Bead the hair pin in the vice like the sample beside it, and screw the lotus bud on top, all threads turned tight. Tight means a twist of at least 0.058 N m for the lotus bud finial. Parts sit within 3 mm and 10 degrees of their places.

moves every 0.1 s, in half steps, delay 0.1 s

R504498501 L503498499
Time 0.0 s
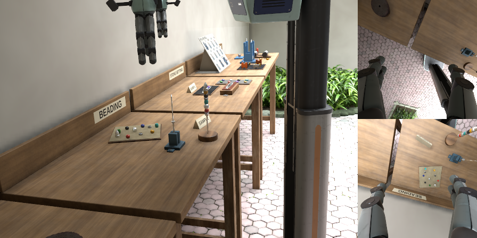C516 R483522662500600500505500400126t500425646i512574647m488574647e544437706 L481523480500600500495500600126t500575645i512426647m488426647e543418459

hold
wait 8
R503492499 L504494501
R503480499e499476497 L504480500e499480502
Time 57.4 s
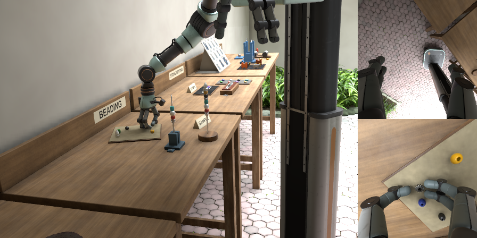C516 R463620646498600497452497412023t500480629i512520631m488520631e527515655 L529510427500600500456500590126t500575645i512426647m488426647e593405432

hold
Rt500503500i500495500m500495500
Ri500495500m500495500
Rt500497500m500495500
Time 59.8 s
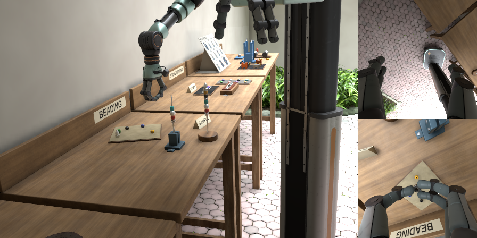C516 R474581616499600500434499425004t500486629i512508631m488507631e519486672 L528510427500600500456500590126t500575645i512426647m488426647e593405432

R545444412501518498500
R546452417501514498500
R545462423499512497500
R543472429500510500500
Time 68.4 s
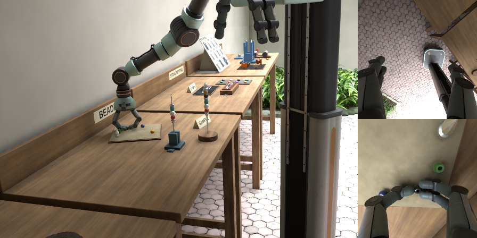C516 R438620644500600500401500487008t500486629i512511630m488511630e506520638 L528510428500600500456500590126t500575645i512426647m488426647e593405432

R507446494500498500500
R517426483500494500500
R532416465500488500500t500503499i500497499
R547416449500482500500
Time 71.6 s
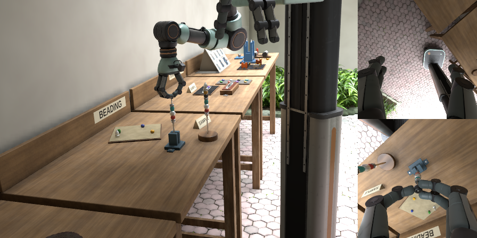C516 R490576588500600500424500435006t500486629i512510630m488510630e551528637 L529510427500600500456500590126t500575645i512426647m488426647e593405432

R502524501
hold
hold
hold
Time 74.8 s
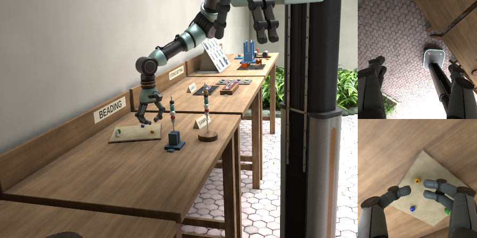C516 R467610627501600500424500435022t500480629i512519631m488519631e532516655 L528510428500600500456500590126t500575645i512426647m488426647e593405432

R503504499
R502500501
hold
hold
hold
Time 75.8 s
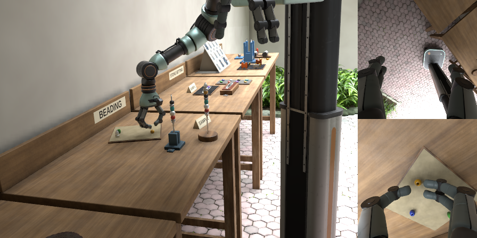C516 R467614627500600500424500435022t500480629i512519631m488519631e532519652 L529510428500600500456500590126t500575645i512426647m488426647e593405432

R502524501
R502516501
R500508500
hold
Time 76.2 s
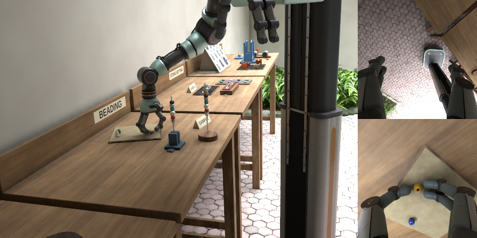C516 R467620627500600500424500435022t500480629i512519631m488519631e532522648 L529510427500600500456500590126t500575645i512426647m488426647e593405432

R502500501
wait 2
Rt500506500i500495500m500495500
hold
Ri500495500m500495500
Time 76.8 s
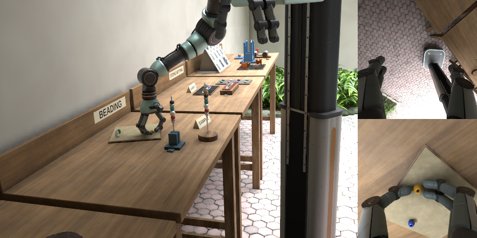C516 R466620627500600500424500435015t500483630i512516631m488516631e532522648 L529510427500600500456500590126t500575645i512426647m488426647e593405432

Rt500503500i500495500m500495500
Rt500503500i500495500m500495500
Ri500495500m500495500
Rt500499500i500499500m500499500
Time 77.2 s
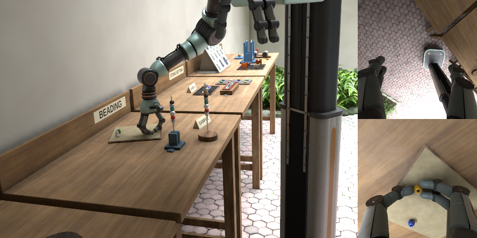C516 R466620627500600500424500435009t500486630i512512631m488511631e532522648 L529510427500600500456500590126t500575645i512426647m488426647e593405432

Rt500501499i500499499m500499499
Rt500503497i500498498m500498498
hold
R502488501t500504498i500496499m500497499
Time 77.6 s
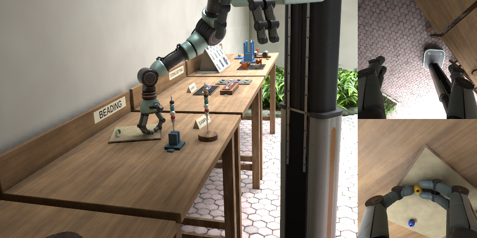C516 R467620627500600500424500435008t500486629i512511630m488511630e532522648 L529510427500600500456500590126t500575645i512426647m488426647e593405432

R503470499
R504444495i500497499
R506418485i500497498
R512406473
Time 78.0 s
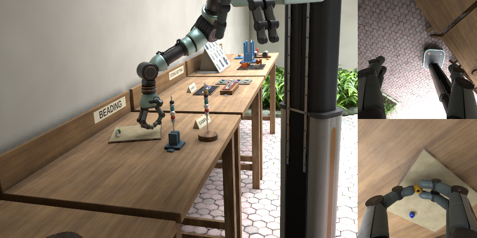C516 R467610626500600500424500435007t500487629i512511631m488510631e532516655 L529510427500600500456500590126t500575645i512426647m488426647e593405432

R520400456
R527404444
R530408436
R534410431
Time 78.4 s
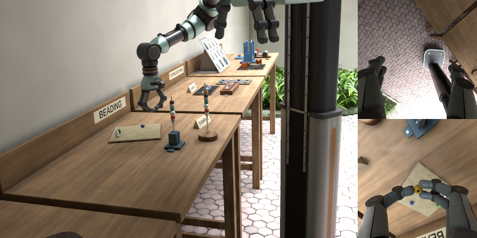C516 R471592617500600500424500435007t500487629i512511630m488510631e531508662 L529510428500600500456500590126t500575645i512426647m488426647e593405432

R539414429
R545426429
R552432423
R555444426
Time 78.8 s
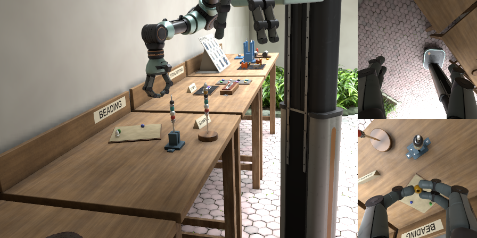C516 R481574600500600500424500435007t500487629i512510630m488510631e533511660 L528510428500600500456500590126t500575645i512426647m488426647e593405432

R552460434
R541480451
R529496468
R516504485500498500500
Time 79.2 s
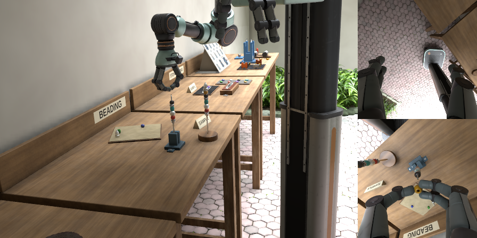C516 R489569589500600500424500435007t500487629i512510630m488510631e543524646 L529510427500600500456500590126t500575645i512426647m488426647e593405432

R508506496
R502506501
hold
R501500503
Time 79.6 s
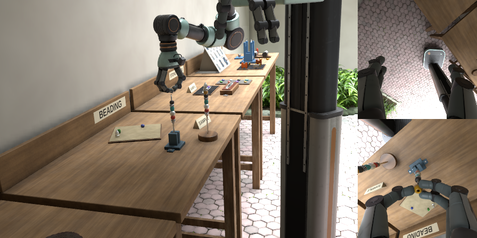C516 R490570588500600500424500435007t500487629i512510630m488510631e549528639 L529510427500600500456500590126t500575645i512426647m488426647e593405432

hold
hold
hold
R502504501t500503499m500497498
R502508501
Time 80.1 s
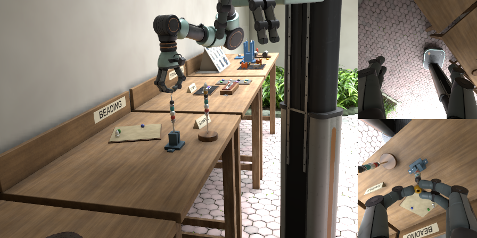C516 R490570588500600500424500435007t500487629i512510630m488510631e549527639 L529510427500600500456500590126t500575645i512426647m488426647e593405432

R502510501
R501510503
R501512503
R501514503
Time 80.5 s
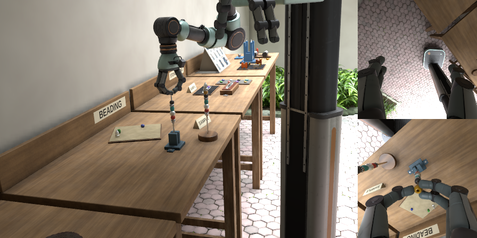C516 R490572588500600500424500435007t500487629i512510630m488510630e550528638 L529510427500600500456500590126t500575645i512426647m488426647e593405432

R502518501
R502522501
R502514501
hold
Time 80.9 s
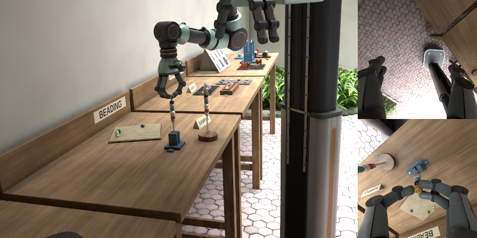C516 R490577588500600500424500435006t500487629i512510630m488510630e552528636 L529510427500600500456500590126t500575645i512426647m488426647e593405432

hold
Ri500498499m500498499
Rt500501500i500499500m500499500
Rt500499500i500501500m500501500
Rt500498500i500502500m500502500
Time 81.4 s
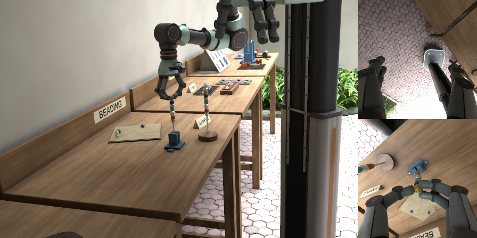C516 R490577588500600500424500435007t500486629i512510630m488510630e552528636 L529510427500600500456500590126t500575645i512426647m488426647e593405432

Rt500496500i500504500m500504500
Rt500495500i500505500m500505500
Rt500495500i500506500m500507500
Ri500505500
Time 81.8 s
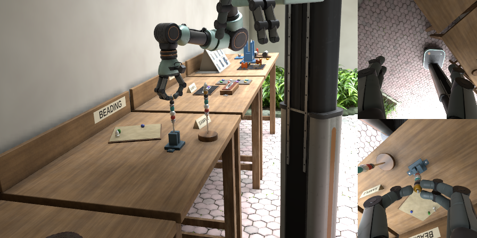C516 R490577588500600500424500435014t500483630i512514630m488513630e552529636 L529510427500600500456500590126t500575645i512426647m488426647e593405432

Rt500499500
hold
hold
hold
R500496504
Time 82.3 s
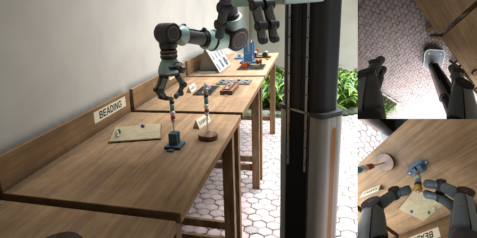C516 R490577588500600500424500435022t500480630i512519630m488519630e552529636 L529510427500600500456500590126t500575645i512426647m488426647e593405432

R495488509
R487482519
R468488540
R451500559
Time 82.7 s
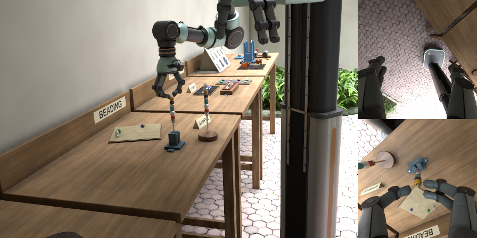C516 R487574591500600500424500435022t500480630i512519630m488519630e545524645 L529510427500600500456500590126t500575645i512426647m488426647e593405432

R433518565500488500500
R422532561498472499500
R413542556500448500500
R412544548499430502500
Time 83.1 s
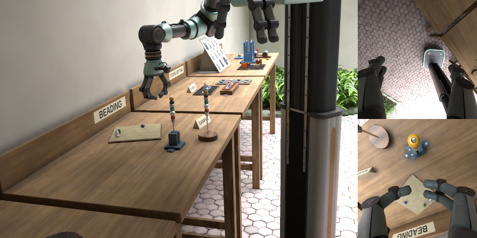C516 R471580604500600500438500421022t500480630i512519630m488519630e529513657 L528510428500600500456500590126t500575645i512426647m488426647e593405432

R416546542499418502500
R422544539499414502500
R426544534502414501500
R426544534501414503500
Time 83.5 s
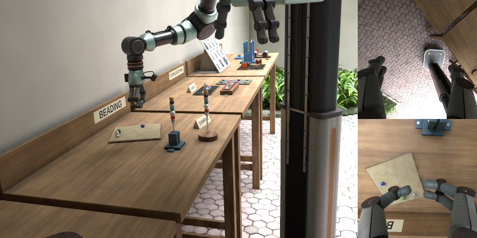C516 R456589611500600499485499401022t500480630i512519630m488519630e524516653 L529510427500600500456500590126t500575645i512426647m488426647e593405432

R424546534499416502500
R420552537501418503500
R426554532502428501500
R439556527502444501500
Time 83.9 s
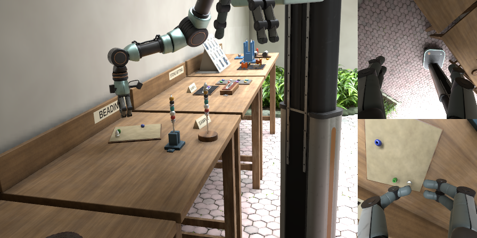C516 R437601619500600500547499412022t500480630i512519630m488519630e512522639 L528510428500600500456500590126t500575645i512426647m488426647e593405432

R457548518501464503500
R479534509501484503500
R494520504
R501510503
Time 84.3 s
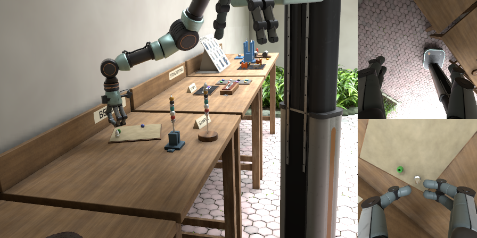C516 R431609621500600500561500420022t500480630i512519630m488519630e506523632 L528510427500600500456500590126t500575645i512426647m488426647e593405432

R501504503
hold
hold
hold
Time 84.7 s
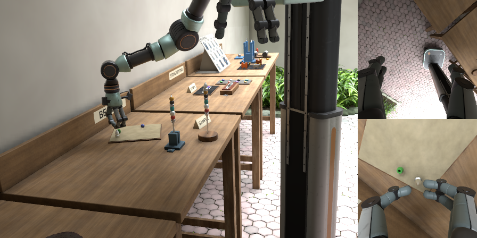C516 R431610622500600500560500420022t500480630i512519630m488519630e505524631 L529510428500600500456500590126t500575645i512426647m488426647e593405432

hold
hold
R503512499
R503528499
R503538499
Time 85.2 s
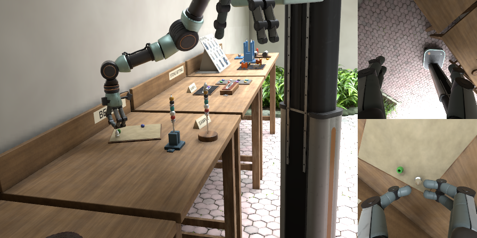C516 R431611621500600500560500420022t500480630i512519630m488519630e505524631 L529510428500600500456500590126t500575645i512426647m488426647e593405432

R502540501
R500530500
R503520499
R502510501
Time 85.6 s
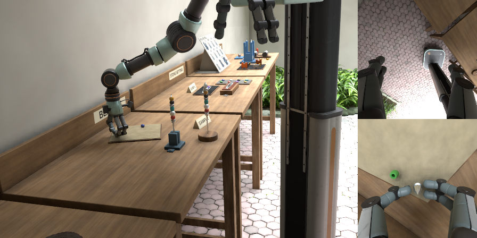C516 R431619621500600500560500420022t500480630i512519630m488519630e502525625 L528510427500600500456500590126t500575645i512426647m488426647e593405432

hold
R501500503
hold
hold
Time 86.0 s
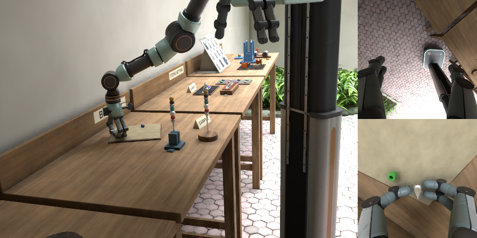C516 R431620621500600500560500420021t500480629i512519630m488519630e501524624 L529510427500600500456500590126t500575645i512426647m488426647e593405432

hold
Rt500506500i500495500m500495500
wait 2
Rt500503500i500495500m500495500
Rt500498500i500500501m500495500
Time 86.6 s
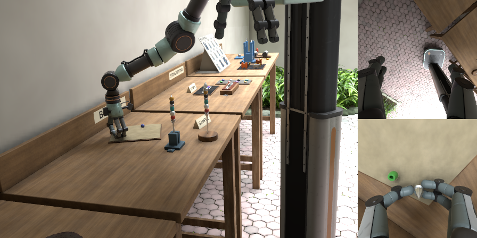C516 R431620621500600500560500420012t500485629i512515630m488514630e501525624 L529510427500600500456500590126t500575645i512426647m488426647e593405432

Rm500495500
Rt500499500i500499500m500500499
Rt500503498i500498499m500500499
Rt500504498
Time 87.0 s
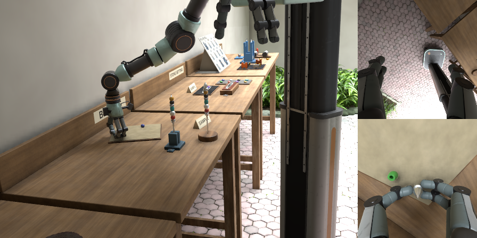C516 R431620621500600500560500420012t500484630i512514631m488511630e501524624 L529510427500600500456500590126t500575645i512426647m488426647e593405432

Ri500497499
R503488499m500499500
R503472499
R507448498500494500500
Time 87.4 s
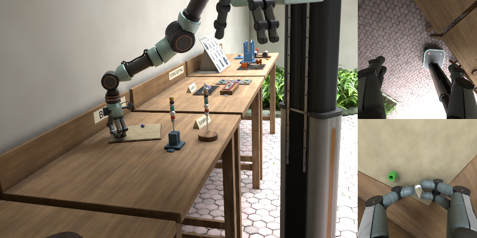C516 R431620621500600500560500420010t500486629i512513631m488512630e502525625 L528510427500600500456500590126t500575645i512426647m488426647e593405432

R515424493500484500500m500498499
R532410484500472500500
R548408475500462500500t500503499i500497498
R561410467498454499500i500496498m500498499
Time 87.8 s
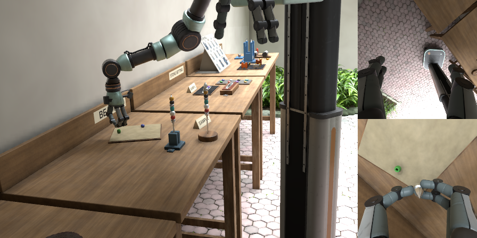C516 R434606619499600500568501427010t500486629i512513631m488511630e509524634 L528510428500600500456500590126t500575645i512426647m488426647e593405432

R567416463498448499500
R570422462499446497500t500503499
R573422459501442498500
R575426457500440500500
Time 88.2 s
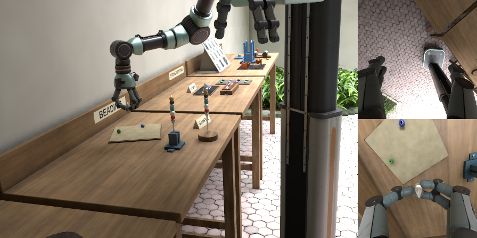C516 R447589612499600500589501455009t500486629i512513631m488511630e518519647 L529510428500600500456500590126t500575645i512426647m488426647e593405432

R578430456498440499500
R580436455499442497500
R584444452501446498500
R589454450500450500500
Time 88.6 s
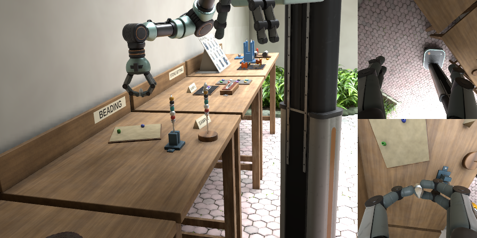C516 R463574603500600500600500496009t500486629i512513631m488511630e522513656 L529510428500600500456500590126t500575645i512426647m488426647e593405432

R592466447498456499500
R586478451499464497500
R575490457501474498500
R553498471500486500500
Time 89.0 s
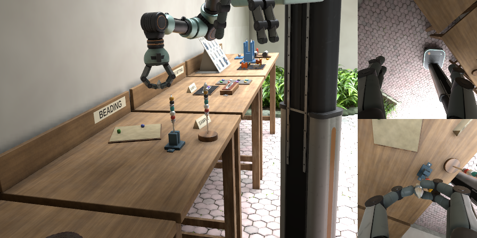C516 R481567593500600500596500528009t500486629i512513631m488511630e534519652 L529510428500600500456500590126t500575645i512426647m488426647e593405432

R534500483
R518502492
R510502497
R504502500
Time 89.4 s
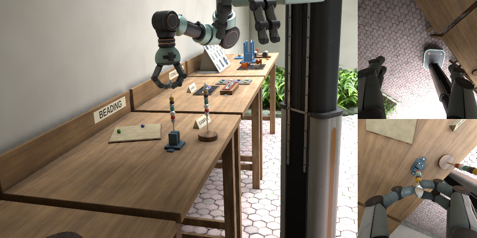C516 R489567588499600500594501534009t500486629i512513631m488511630e545526642 L529510427500600500456500590126t500575645i512426647m488426647e593405432

hold
R502500501
hold
hold
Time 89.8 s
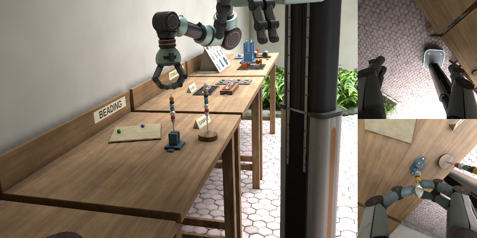C516 R490567588500600500594500534009t500486629i512513631m488511630e547527640 L529510427500600500456500590126t500575645i512426647m488426647e593405432

hold
hold
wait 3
R502500501500494500500
R502502501500490500500
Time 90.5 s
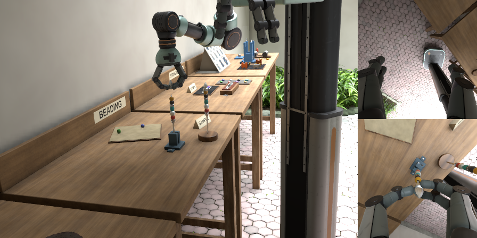C516 R489567588500600500594500534009t500486629i512513631m488511630e547527640 L529510427500600500456500590126t500575645i512426647m488426647e593405432

R502502501500488500500
R502502501500488500500
R502502501500486500500
R502502501500486500500
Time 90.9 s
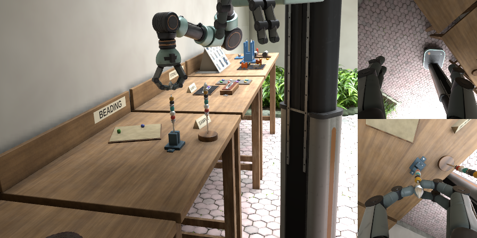C516 R490568587500600500591500541009t500486629i512513631m488511630e547528639 L529510427500600500456500590126t500575645i512426647m488426647e593405432

R501502503500486500500
R501502503500488500500
R502502501500488500500
R502504501500490500500
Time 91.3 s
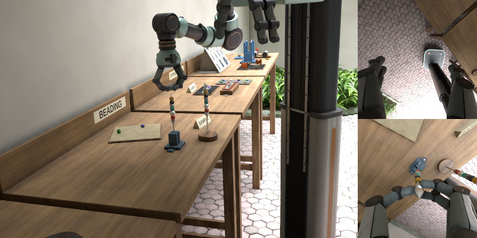C516 R490569587500600500586500550009t500486629i512513631m488511630e547528639 L529510427500600500456500590126t500575645i512426647m488426647e593405432

R502508501500494500500
R504512501
R504514501
R501512503
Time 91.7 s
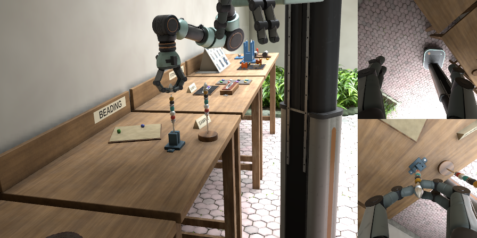C516 R490571587500600500584500554009t500486629i512513631m488511630e549528637 L529510427500600500456500590126t500575645i512426647m488426647e593405432

R499512502
R501512503
R502510501
hold
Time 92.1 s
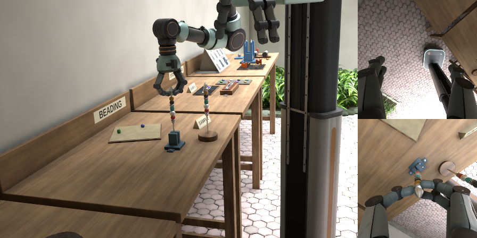C516 R490574587500600500584500554009t500486629i512513630m488511630e551529636 L529510427500600500456500590126t500575645i512426647m488426647e593405432

hold
hold
R501498503500546500500
R501498503500594500500
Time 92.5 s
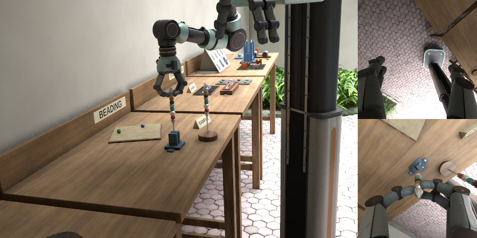C516 R490574587500600500584500554009t500486629i512513630m488510630e551529636 L529510427500600500456500590126t500575645i512426647m488426647e593405432

R501498503500620500500
R501498503499620502500
R503498503499618502500
R503498503500620500500
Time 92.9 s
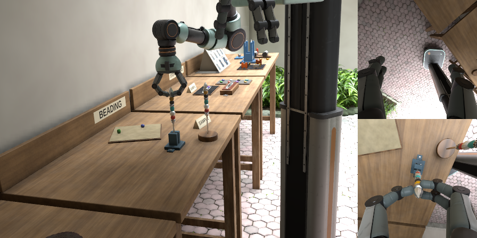C516 R489574587500600500599500483009t500486629i512513630m488511630e550529637 L528510427500600500456500590126t500575645i512426647m488426647e593405432

R503500503500620500500
R503500503500618500500
R503498503500618500500
R503498503500620500500
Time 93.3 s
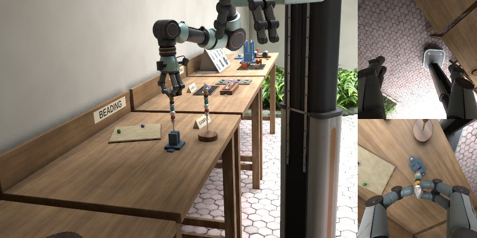C516 R489574588500600500552500414009t500486629i512512630m488511630e550528637 L529510427500600500456500590126t500575645i512426647m488426647e593405432

R504500501500622500500
R504500501500620500500
R504500501498618499500
R504498501499620502500
